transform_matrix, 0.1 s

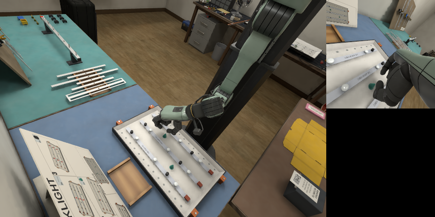R 459 -87 848, 2 -4 -100, 32 -95 4, 10, tips 22 36 128, 24 77 130, 8 52 87, -13 48 78. Base. Camera 917 105 1469, -63 -32 -70, -63 74 23
matrix: 0.947 0.321 0.015 0.459 0.321 -0.946 -0.040 -0.087 0.001 0.043 -0.999 0.848; gripper: 0.010; thumb: 0.022 0.036 0.128; index: 0.024 0.077 0.130; middle: 0.008 0.052 0.087; ring: -0.013 0.048 0.078
base: 0.000 0.000 0.000

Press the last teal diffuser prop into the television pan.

matrix: 0.889 0.457 0.021 0.461 0.457 -0.888 -0.038 -0.114 0.001 0.043 -0.999 0.867; gripper: 0.021; thumb: 0.022 0.027 0.130; index: 0.023 0.086 0.130; middle: 0.008 0.052 0.089; ring: -0.013 0.049 0.079
